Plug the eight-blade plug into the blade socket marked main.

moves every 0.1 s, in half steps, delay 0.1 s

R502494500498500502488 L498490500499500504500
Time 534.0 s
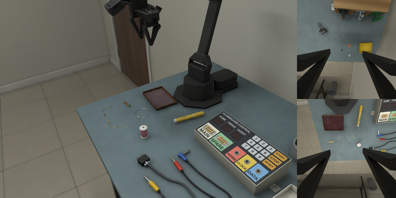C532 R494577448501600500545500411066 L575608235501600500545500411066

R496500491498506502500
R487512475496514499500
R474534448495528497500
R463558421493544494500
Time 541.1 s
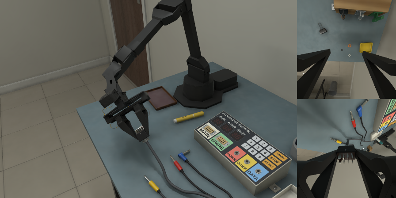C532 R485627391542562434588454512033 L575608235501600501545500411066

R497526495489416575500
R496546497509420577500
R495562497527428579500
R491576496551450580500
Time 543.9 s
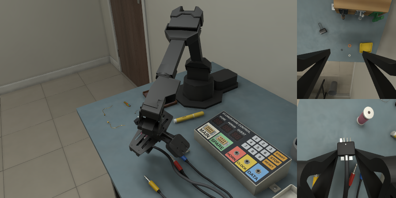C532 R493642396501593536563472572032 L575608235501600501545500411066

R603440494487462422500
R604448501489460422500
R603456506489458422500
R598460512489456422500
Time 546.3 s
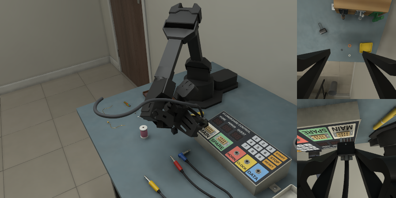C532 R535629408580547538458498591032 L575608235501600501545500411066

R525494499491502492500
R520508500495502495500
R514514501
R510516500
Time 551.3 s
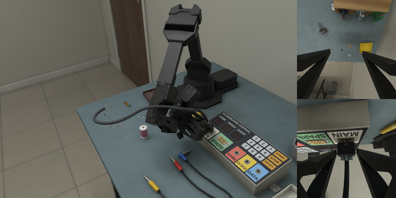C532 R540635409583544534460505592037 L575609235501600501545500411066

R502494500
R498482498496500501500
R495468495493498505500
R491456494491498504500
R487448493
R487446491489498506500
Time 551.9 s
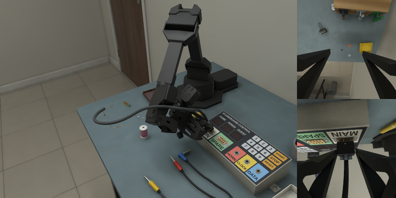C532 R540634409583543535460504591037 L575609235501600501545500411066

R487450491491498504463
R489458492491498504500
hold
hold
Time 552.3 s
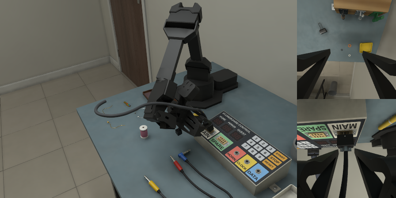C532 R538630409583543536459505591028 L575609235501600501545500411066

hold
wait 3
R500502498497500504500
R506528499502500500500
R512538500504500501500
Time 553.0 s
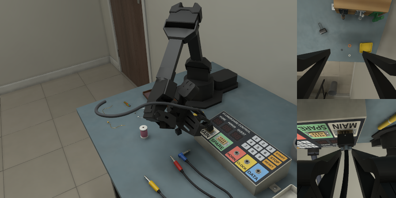C532 R538630409583544536458505591021 L575609235501600501545500411066

R516542503506498499500
R513538507
R506540509508498502500
R503540507505500503500
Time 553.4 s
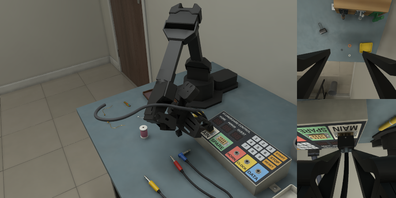C532 R539632409583543535459505591021 L575609235501600501545500411066

R500538502505500505500
R504534503
R507528504505498503500
hold
R509528504
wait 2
R507526504
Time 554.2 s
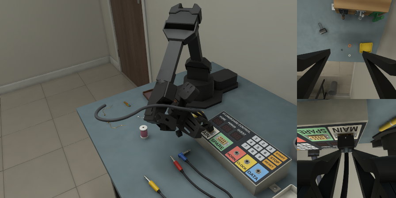C532 R539632409583543535459505591021 L575609235501600501545500411066

R507524504504500501500
R509526504
R513530505506498501500
R511532506
R506532509508498502500
R501534506505498503500
R498534502505500503500
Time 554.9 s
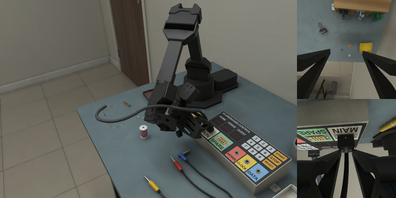C532 R539633409583543534460505591021 L575609235501600501545500411066

R502532502
R505530505506498501500
R505528505
hold
hold
R502508500500500502500
R499488496496500501500
R497478493493500503500
R497472493491500502500
R495470493
hold
hold
R495470493489500502521
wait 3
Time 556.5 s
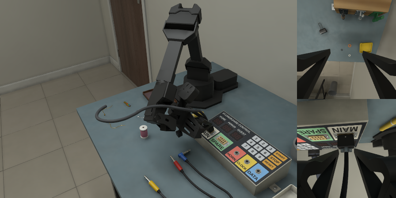C532 R539632409584543535460505591031 L575609235501600501545500411066

hold
hold
R490476490493502503508
R476480485496502501500
R456472493496508507500
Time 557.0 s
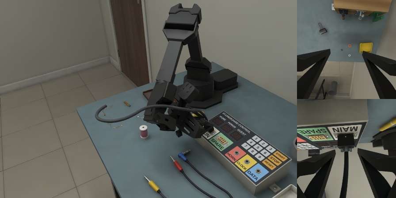C532 R539632409584543534460505591049 L575609235501600501545500411066

R432458513496518520500
R419454549495532536500
R415452587493546554500
R417466618493556566500
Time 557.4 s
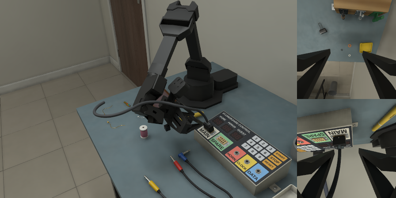C532 R529629412582550527469500595050 L575609235501600501545500411066

R418482634494562572500
R417490636496566573500
R415492630498568573500
R413486625500568571500
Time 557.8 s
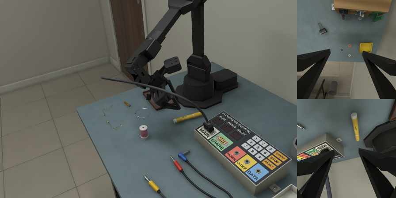C532 R516627431564577502502496600050 L575609235501600501545500411066

R412474625502568572500
R414462623505566568500
R421452619508562563500
R434450603508552553500
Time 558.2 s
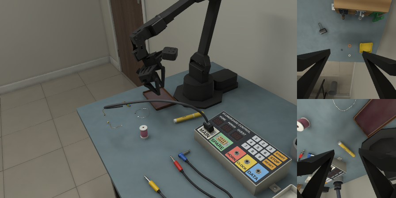C532 R502625450531594486538501592050 L575609235501600501545500411066

R448454577506538542500
R463462550502524529500
R478474528
hold
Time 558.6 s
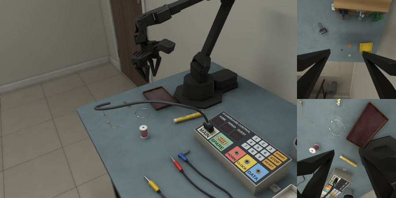C532 R495619462510599486555506583050 L575609235501600501545500411066

hold
hold
hold
hold
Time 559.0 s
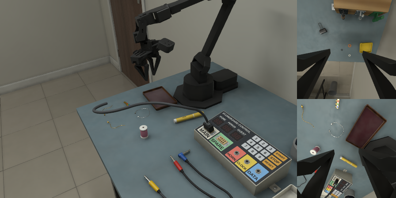C532 R494619463509599486556507582050 L575609235501600501545500411066

hold
hold
hold
hold
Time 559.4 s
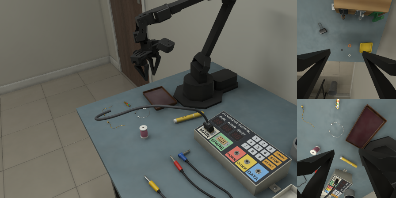C532 R494619463509599486556507582050 L575609235501600501545500411066

hold
hold
hold
hold
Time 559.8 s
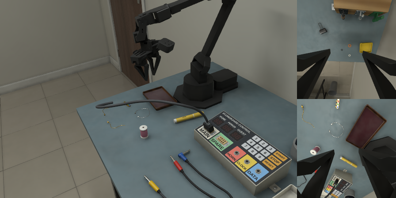C532 R494619463509599486556507582050 L575609235501600501545500411066

hold
hold
hold
hold
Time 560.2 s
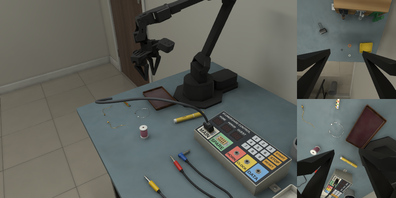C532 R494619463509599486556507582050 L575609235501600501545500411066

hold
hold
hold
hold
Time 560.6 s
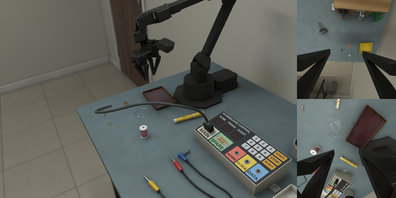C532 R494619463509599486556507582050 L575609235501600501545500411066

done
